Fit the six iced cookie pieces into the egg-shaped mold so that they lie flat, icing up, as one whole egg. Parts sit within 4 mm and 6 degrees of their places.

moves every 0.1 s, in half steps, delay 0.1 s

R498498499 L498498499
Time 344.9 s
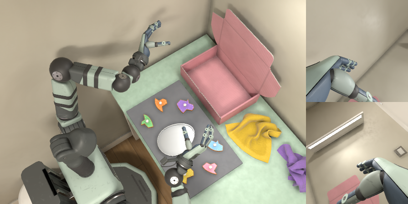C565 R519783350504483599589457489080t513490603i518589604m503590605r489590602e505783247 L490756438592484535536506407080t513510603i518411604m503411605r489410602e397751399

R498496499 L498496499
R496488498e501488503 L496488500e502488501
R496476500e503476504 L496474500e502476501
R497462501e503464504 L496462500e504464502
R497454501e498454499 L498454499e502458501
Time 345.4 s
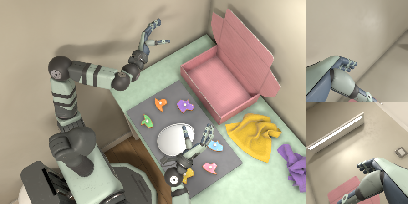C565 R519778350504483599590457489080t513490603i518589604m503590605r489590602e504778247 L490751438592485535536506407080t513510603i518411604m503411605r489410602e397747399

R498444499e489444495 L498446499e500456500
R498446499e491446495 L496448498e500458500
R496452498e498454499 L496452500e502456501
R496458498e504458502 L497456501e502456501
R497458501e503458504 L498458499e504458500
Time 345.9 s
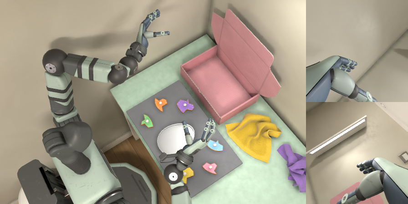C565 R519765350504483599589457489080t513490603i518589604m503590605r489590602e503765246 L490738438592485535536506407080t513510603i518411604m503411605r489410602e396735399

R497456501e499456502 L498458499e503458499
R498454499e498456499 L496454498e502458501
R496454498e500456500 L496454500e502458501
R496456498e501458503 L496456500e504458502
R497458501e503458504 L498458499e504458502
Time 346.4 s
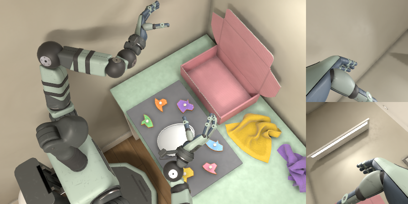C565 R519753350504483599589457489080t513490603i518589604m503590605r489590602e503753246 L490727438592484535536506407080t513510603i518411604m503411605r489410602e396724399

R497460501e504460505 L498460499e504460502
R497456501e501456503 L498456499e502458501
R496458498e501458503 L496458500e503458499
R496458498e502460501 L496458500e503458499
R496460498e504464505 L496462498e504460502
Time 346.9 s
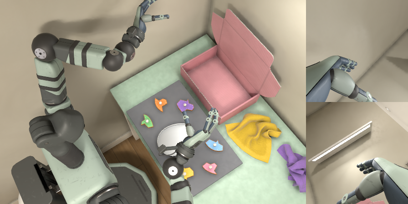C565 R519743350504483599589457489080t513490603i518589604m503590605r489590602e503743246 L490716438592485535536506407080t513510603i518411604m503411605r489410602e396712398

R497466501e512470508 L498466499e507460504
R497480501e511482510 L497480501e507472504
L497492501
hold
hold
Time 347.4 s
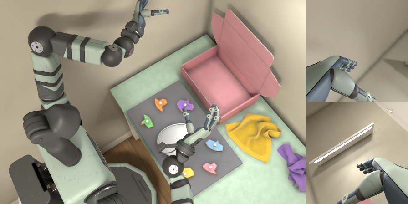C565 R519738350504484599589457489080t513490603i518589604m503590605r489590602e505738247 L490712438592485535536506407080t513510603i518411604m503411605r489410602e397706399

hold
hold
hold
R498498499i499500500m500493500r500498500
Ri497500500m500474495r500479500
Ri496500500m501455478r501454487
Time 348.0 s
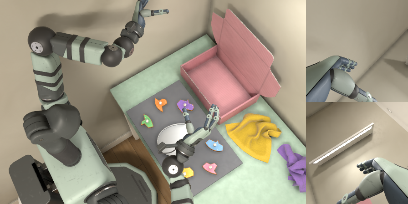C565 R519738350504483599589457489080t513490603i517589604m503585605r489588602e504738247 L490711438592485535536506407080t513510603i518411604m503411605r489410602e397707399

Ri496500500m502457461r502450465
Rm501475464r502467455
Rr501490469
Rm501498492r501499486
Rr500500495
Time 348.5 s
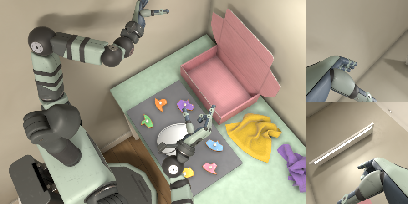C565 R519738350504483599589457489060t513489603i513588604m505537565r491534560e504738247 L490711438592485535536506407080t513510603i518411604m503411605r489410602e397707399

R498500499t500502501i500498501
R503508495498502499500t500505501i500494501
R509520491495504502500t500508501i500491501
R521534490491510504500t500511501i500490500
R529544492485514508500t500510501i500490500
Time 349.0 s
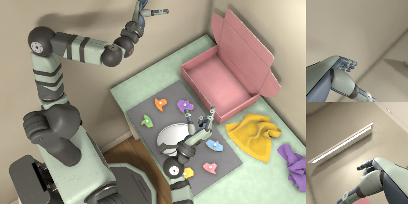C565 R521741349506486599590457488050t513495604i513580606m506536562r491534555e505740246 L490711438592485535536506407080t513510603i518411604m503411605r489410602e397707399

R534552495479518510500t500507499i500490500
R535556498477522511500t500505499i500490500
R530558499476524512500t500507499i500489500
R524552501478522513500t500509500i500489500
R513540500483516511500t500510500i500495500e459430519
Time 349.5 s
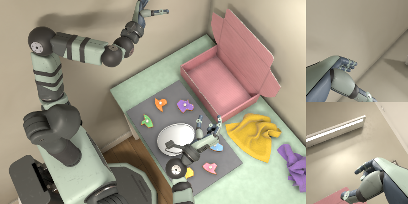C565 R531756348525506597591463479029t513508605i513563606m506536562r491534555e502733247 L490711438592485535536506407080t513510603i518411604m503411605r489410602e397707399

R508528497487512509500t500510500i500496500e456434525
R504526497489510508500t500500499i500497500e463442533
R506524496490508506500t500500499i500495499m500500499r500500499e474452543
R510524494490510506500t500501500i500499500m499500500r501500500e483462554
R513524493489510508500t500504500r500500501e490468573
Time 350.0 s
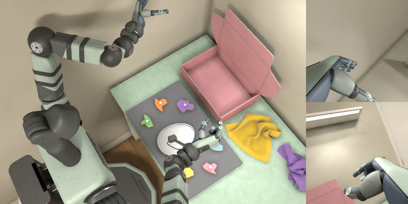C565 R534764348533519593591467474019t513515604i513556605m506536562r491534555e493719256 L490711438592484535536506407080t513510603i518411604m503411605r489410602e397706399

R513524493489514508500t500505500r500500501e490468594
R512526495488514510500t500501500e489476596
R512528495487516512500t500502500i500497499m500500499r500500499e490486585
R511538492484520514500i500501500m501500500r500500499e487492583
R510548489480522517500t500502500i500498499e485496582
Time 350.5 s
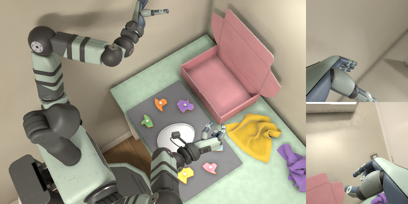C565 R537770346541530587590471468015t513519604i513557605m505536562r492534556e491714274 L490711439592485535536506407080t513510603i518411604m503411605r489410602e397706399

R510552489479524519500m500500499r500500499e488500572
R508552488480526521500i499501500m500500501r500500501e484500562
R504554488480526521500r500500501e479500559
R503554486480526521500e483504552
R499552484482524522500i500501500e496510538
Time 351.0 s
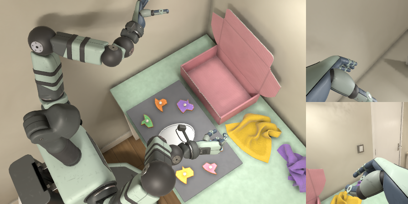C565 R540786343551554567585479452013t513520604i512557605m506536562r492534556e485713295 L490711439592485535536506407080t513510603i518411604m503411605r489410602e397706399

R496552482482524522500e507516530
R494552481484524523500e504516531
R492554480484524523500e493510537
R489552481485524524500e493512535
R486554479485524524500e506518528
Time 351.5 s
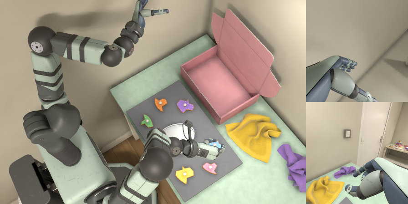C565 R539801338550573546576488436014t513520604i513558605m506536563r492534556e484716304 L490711438592485535536506407080t513510603i518411604m503411605r489410602e397706399

R483556476486524527500e516522522
R482556473487522525500e519524516
R479556471489524526500
R477556470489524526500
R476554472492520525500
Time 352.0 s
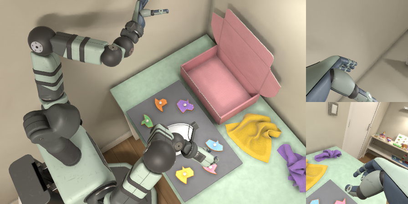C565 R534816331539588527562496422014t513520604i513558605m506536563r492534556e489723308 L490711439592485535536506407080t513510603i518411604m503411605r489410602e397707399

R477548475494518520500
R482538482495512513500
R488528487496508507500
R495516493498504504500
hold
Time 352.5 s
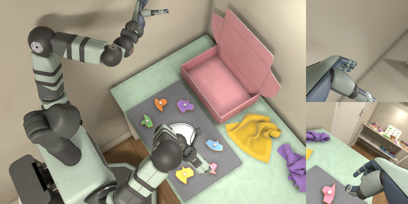C565 R529827326530594518553500415014t513520604i513558605m506536563r492534556e493727310 L490711439592485535536506407080t513510603i518411604m503411605r489410602e397707399

hold
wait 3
R497498496
hold
hold
hold
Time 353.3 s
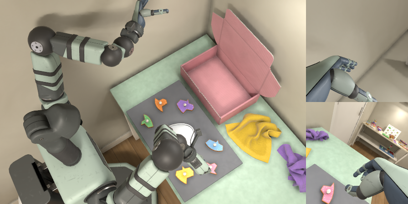C565 R529828326530594518552500415014t513520604i513558605m506536563r492534556e493728310 L490711439592485535536506407080t513510603i518411604m503411605r489410602e397707399

R503508499
R505520503
R507538504
R509550505
R509558505
R507556504
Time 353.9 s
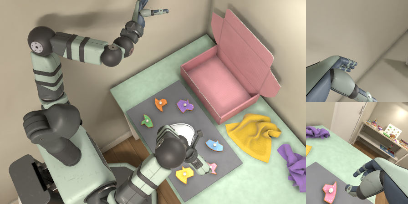C565 R531836327530594518552500415014t513520604i513558605m506536563r492534556e496736315 L490711439592485535536506407080t513510603i518411604m503411605r489410602e397707399

R504542502
R502528501499500502500
R500514500
hold
hold
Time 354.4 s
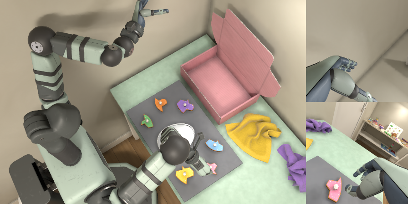C565 R532845328529594517552500415014t513520604i513558605m506536563r492534556e498742318 L490711439592485535536506407080t513510603i518411604m503411605r489410602e397707399

hold
R504514502
R509530505
R512544506
R514550507503500499500
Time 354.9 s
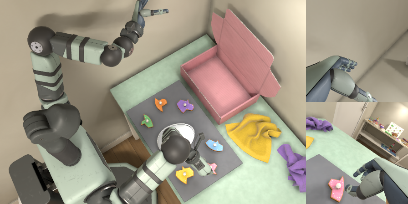C565 R534849329529594517552500415014t513520604i513558605m506536563r492534556e498745319 L490711439592484535536506407080t513510603i518411604m503411605r489410602e397707399

R513552509
R512548506t499501500i500499500
R509538505t499504500i500496500
R505526503
R502516501t500504500i500496500
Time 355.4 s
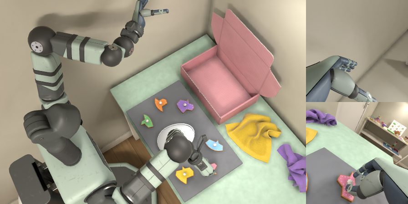C565 R537862331529594518552500415010t512523604i513555605m506536563r492534556e500758323 L490711439592485535536506407080t513510603i518411604m503411605r489410602e397707399

R500508500t500504500i500496500
Ri500496500
Rt500504500i500496500
R499498497t500504500i500495500
Rt500502499i500498499m500500499r500500499
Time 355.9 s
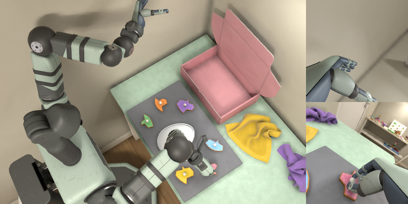C565 R537863332529594518552501415004t513527605i513551606m506536563r492534556e500759323 L490711439592484535536506407080t513510603i518411604m503411605r489410602e397707399

Rm500500498r500500498
Re517514484
Rt500503499i500497499m500500498r500500498e528522472
Rm500500498e531526466
R501498498e523522473
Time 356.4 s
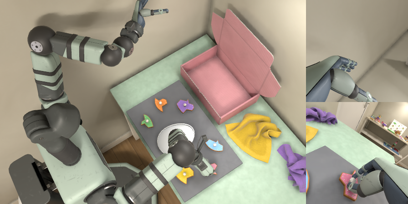C565 R537863331529594518552501415004t512527604i513550605m506536560r492534553e505762318 L490711439592485535536506407080t513510603i518411604m503411605r489410602e397706399

R498486499500498500500
R496474503500494500500e496476500
R495466506501486498500e494464499
R492462507500478500500e494458495
R490464511500470500500e496462491
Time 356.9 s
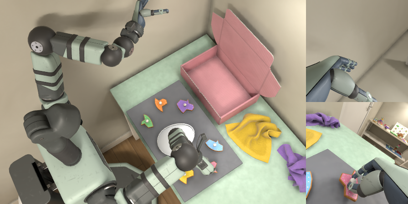C565 R537857333527594521560500420004t512527604i513550605m506536559r492534553e505756316 L490711439592484535536506407080t513510603i518411604m503411605r489410602e397706399

R489470512500466500500
R490476515500462500500
R490480515500462500500
R488484514500462500500
R488486514501462498500
